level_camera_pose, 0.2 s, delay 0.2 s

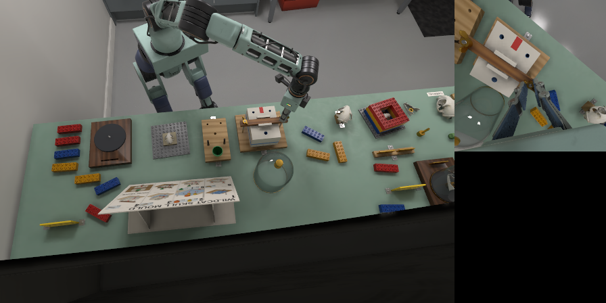R 261 894 506, 0 100 1, 54 -1 84, 17. Base. Camera 1028, 3 93 36, 100 -3 0
R565723377500600501554499584017 B500500500

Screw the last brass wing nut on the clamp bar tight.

R565723376501600501583499556015
